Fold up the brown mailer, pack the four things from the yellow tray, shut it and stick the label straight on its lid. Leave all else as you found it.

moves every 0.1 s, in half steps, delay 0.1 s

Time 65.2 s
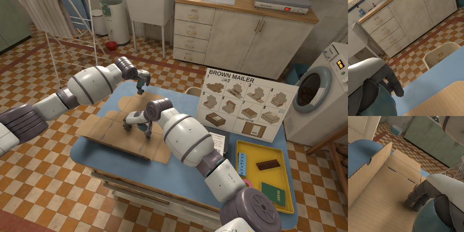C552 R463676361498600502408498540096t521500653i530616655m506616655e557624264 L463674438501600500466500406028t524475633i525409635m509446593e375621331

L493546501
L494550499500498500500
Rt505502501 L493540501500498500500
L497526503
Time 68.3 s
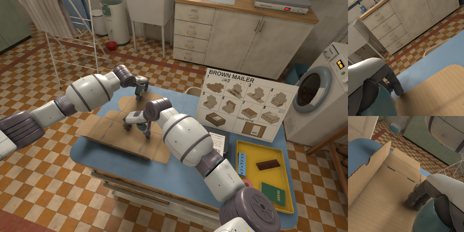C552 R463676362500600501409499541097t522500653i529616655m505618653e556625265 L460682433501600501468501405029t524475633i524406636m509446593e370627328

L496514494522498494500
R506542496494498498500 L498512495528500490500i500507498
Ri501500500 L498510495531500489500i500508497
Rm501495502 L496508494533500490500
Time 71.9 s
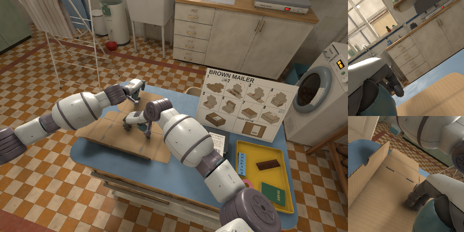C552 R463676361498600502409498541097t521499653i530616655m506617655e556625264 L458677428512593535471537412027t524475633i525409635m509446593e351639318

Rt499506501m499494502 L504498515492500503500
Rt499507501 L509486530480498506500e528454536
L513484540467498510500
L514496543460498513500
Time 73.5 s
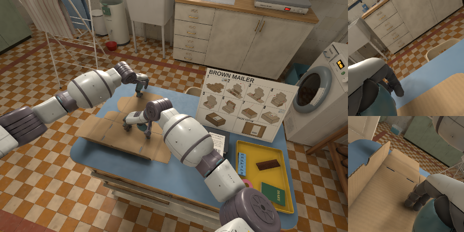C552 R463676361499600501408498540097t521499653i530616655m506617654e556625264 L460681437500600500470500404028t524475633i525408635m509446593e373623330

Rt500509501m499492502
hold
hold
Rt501509502 L500514504495500502500
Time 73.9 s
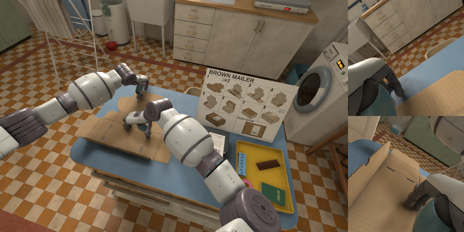C552 R463676361499600502408498540097t521499653i530616655m506617654e556625264 L460682437501600500470500405027t524475633i525408635m509446593e373624329

L501512503489500504500t501501501
Rm500492502 L499512497
Rm500492502 L499512493e490498502
L495512491497500501500
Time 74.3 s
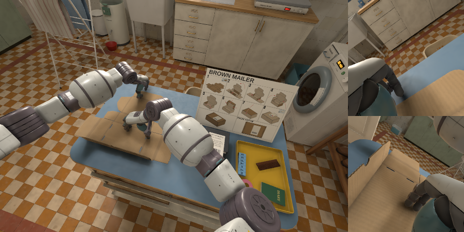C552 R463676361499600501408499540097t521499654i530616655m506617654e556625264 L460682436499600496470496405028t525475633i525408635m509446593e375623330

L495512491
L496512494
Rm499491502 L498512495
hold
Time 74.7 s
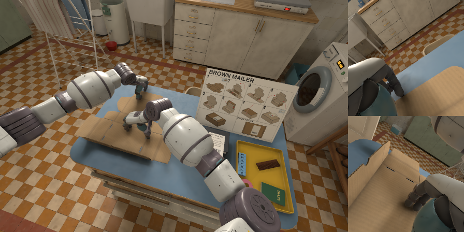C552 R463676361499600501408498540097t521499654i530616655m506617654e556625264 L460682434499600496470496405028t525475633i525408635m509446593e372623330

hold
hold
Rt501510500m500491502 L497512501i500501501
L497510497
L497512497
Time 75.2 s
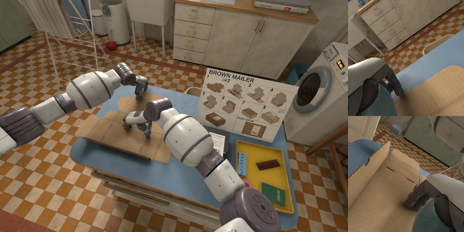C552 R463676361499600501408498540097t521499653i530616655m506617654e556625264 L459682433499600496470496405028t525475633i525408635m509446593e371624329

L497512497
Lt499500500i500504500
Rt501510501 L498514499
Li500506500
hold
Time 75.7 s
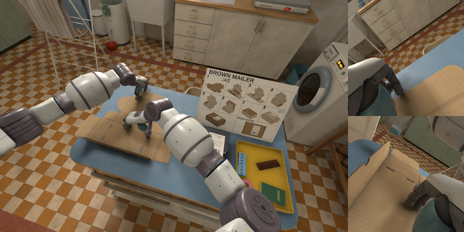C552 R463676361498600502408498540097t521499653i530616655m506617655e556625264 L459682432499600496470496405030t524475633i524405636m509446593e370624329

Rt501510502m499490502 Li500507499
L496516500503498499500i501508499
L496516498510498498500i501509499
Rm499490501 L496512498517500496500i501509498
L494510498522500494500i501510498
L494506498527500492500i501510497
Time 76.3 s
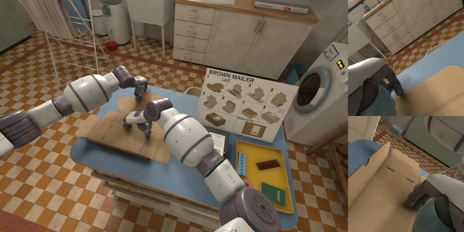C552 R463676361499600501408498540097t521499653i530616655m506617655e556625264 L459682432501600503470504405029t524475633i524405637m509446593e366627328

Rt501511501 L495506496530500491500
L496508498520500494500i501511496
hold
Li502512495
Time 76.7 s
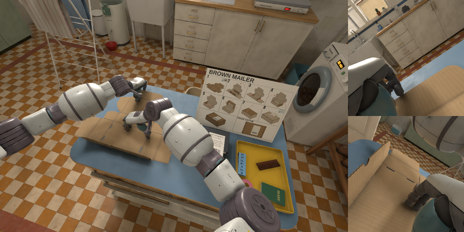C552 R463676361499600501408498540097t521499653i530616655m506616654e556625264 L459680432507598521471522407029t524475633i524406637m509446593e358632324

hold
L497512501504498500500i502512495
L496508498515498496500i502512495
L496502494525500493500i502512495e465528476
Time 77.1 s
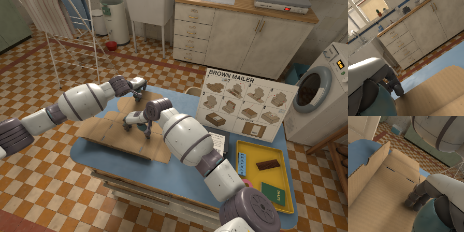C552 R463676361499600501408498540097t521499653i530616655m506617654e556625264 L459680432507597521471523407029t524475633i524407636m509446593e358632323

L494496489525500493500t501501501i502512495
L495494487519500495500
L497496488512500497500i501512495
L498498490
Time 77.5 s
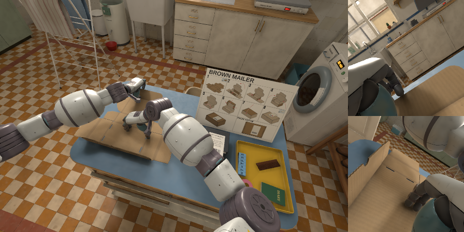C552 R463676361499600501408498540097t521499653i530616655m506616654e556625264 L458677431511593535472537411029t525476634i525407635m509446593e353637320

Lt499500499i501512494
hold
Rm498490502
Li501512496
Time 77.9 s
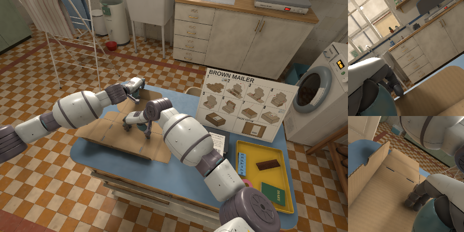C552 R463676361499600501408498540097t521499653i530616655m506616654e556625264 L458676430512592538473539412028t524476633i525409634m509446593e351637319

hold
L500510496i501511497
L501508498496500500500
L505500513482500505500
L512496533467500510500
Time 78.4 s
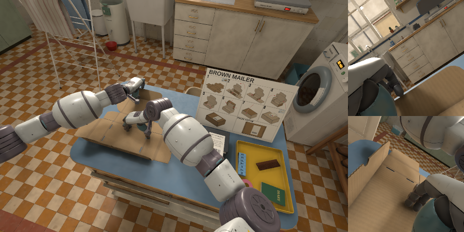C552 R463676361499600501408498540097t521499653i530616655m506616654e556625264 L458675430512592537473539412028t524476633i525409634m509446593e351637319

L514504543455500513500i501510497
L514516543448500515500i498494502
L512524533445500516500i498490503
L510524522447500516500i498491503
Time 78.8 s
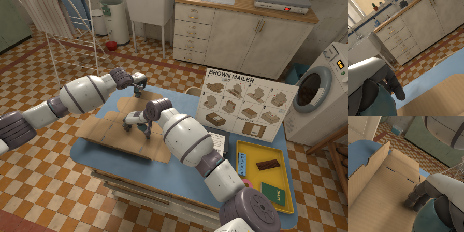C552 R463676361499600501408498540097t521499653i530616655m506616654e556625264 L460676436503599510470510405024t524476633i526418632m509446593e365625328

L506522511452500514500
Rm499491502 L503518503460500513500
L499512502476500509500
L501508503491500505500
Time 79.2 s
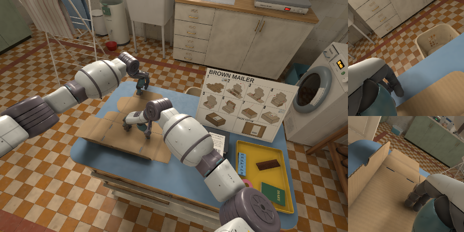C552 R463676361499600501408498540097t521499653i530616655m506616654e556625264 L460679437493597476471475408028t524476633i525409635m509446593e390611333

Rt501511500
hold
hold
Rt502511501
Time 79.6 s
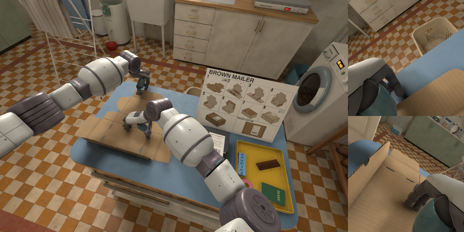C552 R463676361499600502408498540097t521499653i530616655m506617655e556625264 L460679436492596472471471409028t524476633i525409635m509446593e394609333

L499508502
Rm499490501 L495508496497498501500
L491508490496498500500
L493508486
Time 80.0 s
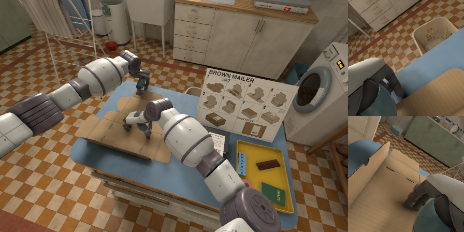C552 R463676361498600502408498540096t521500653i530616655m506617655e556625264 L460679436491596473472471409028t524476633i525409635m509446593e393610333

Rt502511502 L493508486500500500500e461514500
L495508487504500500500e454518500
L496506489512500497500
L497508492527500492500
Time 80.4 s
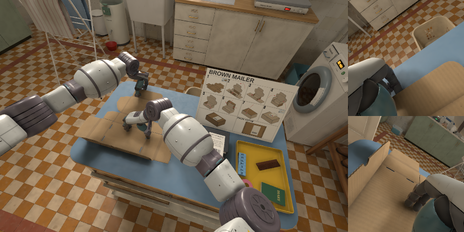C552 R463676361499600501408498540096t521499653i530616655m506616654e556624264 L458679432491596472472471408028t524476633i525408635m509446593e385613333

L495506496543500486500
L493506495555500483500
L494506493561500481500
L497506492561500481500i500501500
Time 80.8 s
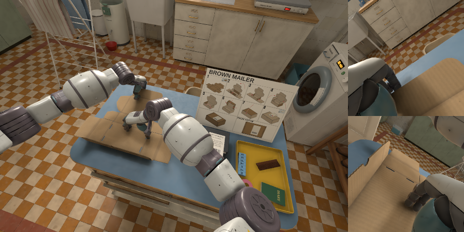C552 R463676361499600501408499540096t521500653i530616655m506616654e556625264 L458679431499600501471501404029t524476633i524408635m509446593e364624329

L498502490548500484500
Rm498491502 L499496487531500489500t500500501e456534470
L498492488515500496500e471514485
Li501503499
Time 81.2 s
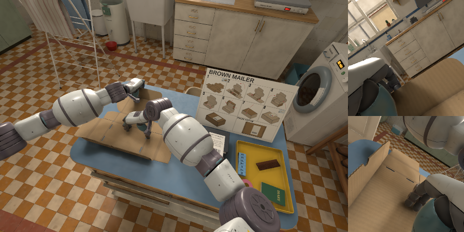C552 R463676361499600501408499540096t521500653i530616655m506616654e556625264 L457677429510594533473535410027t524474633i524407636m509446593e351635320

L499508502503500499500t501502500i501504498
Lt501502500
Rt502510501
L501508503i501505498
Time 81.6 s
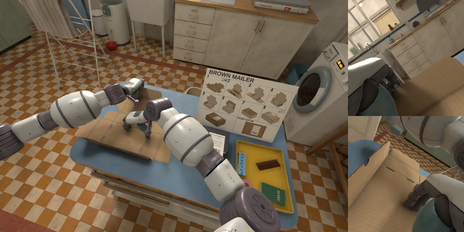C552 R463676361499600501408498539096t521500653i530616655m506616654e556625264 L457676428511593536473537411028t524475633i525406636m508446593e349636320

L500498496495500502500
L496486485485500504500i500506498
L493480475481500505500i500506497
L492486468478500506500i501507497
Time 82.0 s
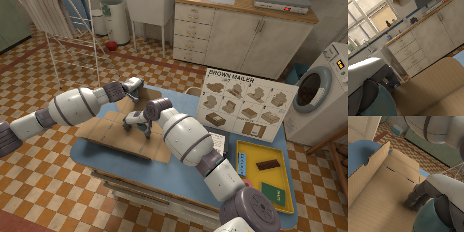C552 R463676361499600501408498539096t521500653i530616655m506616654e556625264 L457674426509594531473533410030t525476633i524406636m508446593e348634321

Rt502509501 L489492465475500507500t499500500i501509497m500499500
L489500465475502507500i501510496
L490508467481502505500i501512496e489486506
Rm499491502 L491514474485500504500i501511496
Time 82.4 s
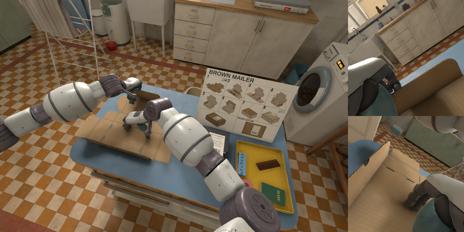C552 R463676361499600501408498539096t521500653i530616655m506616654e556625265 L454671417505599515471516406029t524476633i524407635m509446592e346630323

L495514481490500502500i501508497m500499502
L497514486
L499514493m500501500
Rt502509501 L498512499i500503499
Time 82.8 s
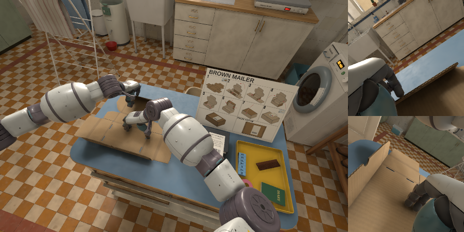C552 R463676361499600501408498540096t521500653i530616655m506616654e556625264 L452672412503599511471511405027t524476633i525412633m509445594e344630322

L499510502i500502500
Rt502508501 Li500501501
Li499500501
Li499500501
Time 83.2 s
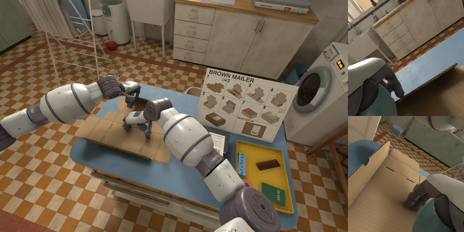C552 R463676361499600501408498540096t521500653i530616655m506616654e556625264 L452673412503599510471511405027t524476633i525412634m509446593e344630322

Li499500500
Li499500500
hold
hold
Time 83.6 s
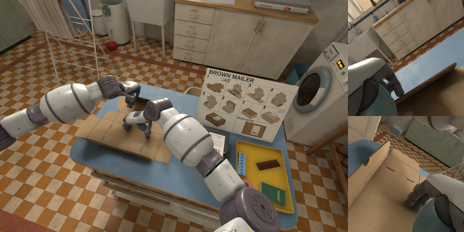C552 R463676361499600501408498540096t521500653i530616655m506616655e556625264 L452673412503599510471511405028t524476633i525409635m509446593e344630322

L505500518500500500500i499500500
L509494534504500500500
L514496548512500497500
Rt502507500 L515504552520500494500
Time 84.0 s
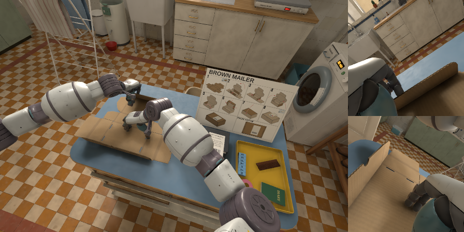C552 R463676361499600501408498540096t521500653i530616655m506616655e556625264 L453671416504599513471513405028t524476633i525409635m509446593e345630323

L517496557525500493500e512506498
L518484560525500493500e515500505
L515482546518500495500
Rm498492501 L508496523i500499500
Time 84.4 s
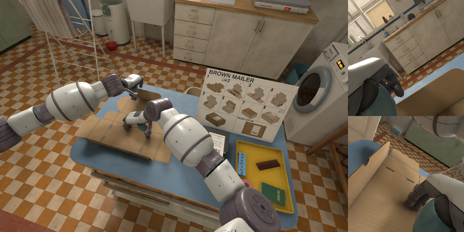C552 R463676361498600502408498540097t521499653i530616655m506616654e556625264 L457668427508596528472529408028t524476633i525409635m509446593e348630323

Rt502508501
hold
R509540500t503509502
R503514497495502496500 L503508508493500501500
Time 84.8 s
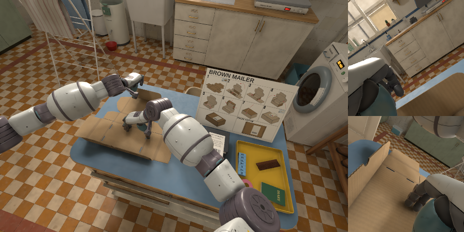C552 R463676361499600501408498539097t521499653i530616655m506616654e556625264 L457668428509595530472531409028t524476633i525408635m509446593e349630323

R501482492 L504508511483500504500
R521464481496524498500m500492502e534474478 L505504513477500508500
R552456466498552499500t499496499m501501500e560470443 L504502511474500509500
R575472452498568499500t498493499m501506499 L501500507470500509500
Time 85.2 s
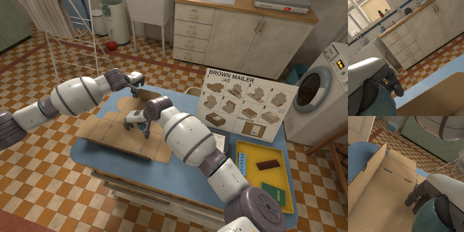C552 R466672359500600500413500549085t524507654i530616655m504609656e559623263 L458669430506598518471519406029t524476633i525408635m509446593e352627326

R580488447500572500500m501507499 L504502506467500510500
R579496454500574500500m501504499 L502504510470500509500
R578500455500574500500t499498500 L502510510470500509500
R577502457501574498500 L501512507473500508500
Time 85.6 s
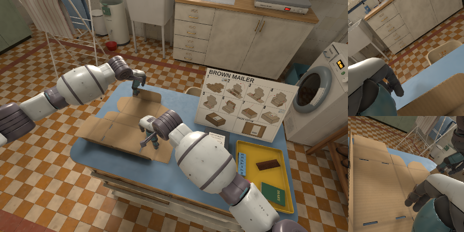C552 R482669349499600499449500586095t522501654i530616655m506616655e572620245 L458669431499600497471497404029t524476633i525408635m509446593e362620330

R576504456499570497500 L503510503477500508500
R562524463499558497500 L499514497484500506500
R545548476501542498500e505516463 L499518493489500504500
R522562485498522499500 L495524491493498501500
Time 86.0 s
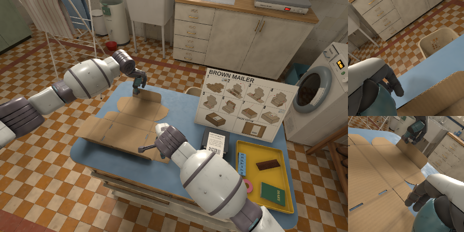C552 R495670341499600500488500599096t521499654i530616655m506616654e577622231 L458671431495598483471483406029t524476633i525408635m509446593e372615333

R509556495498508499500 L495520491
R500536500 L496514494
R500534496m500502502
Rm500502502 L502512501499500502500
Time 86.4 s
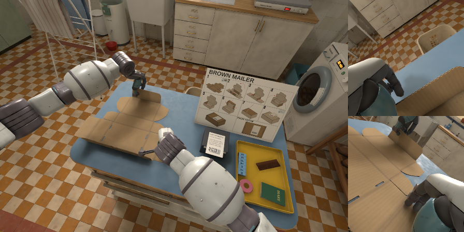C552 R498677340499600501499499600096t521499653i530616654m506615653e577624228 L457673428495598480472480406029t524476633i525408635m509446591e372617333

Rt501501500m500502502 L501512503m500500502
Ri499500500 Li500501500
Rm500503502 Lt501496500i501505500
hold
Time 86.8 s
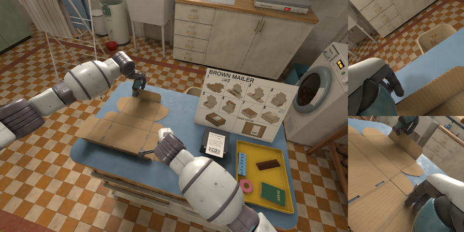C552 R498677340500600501499499600096t521499653i530616654m506615653e577625228 L457673428494598480472479406028t524476633i525409635m509446591e373616333

Rm500503503 Lt500496500i500505500
Lt500496500i500505500
Rt502501500 Li501505500
Ri501500500 Lt500497500i501505500
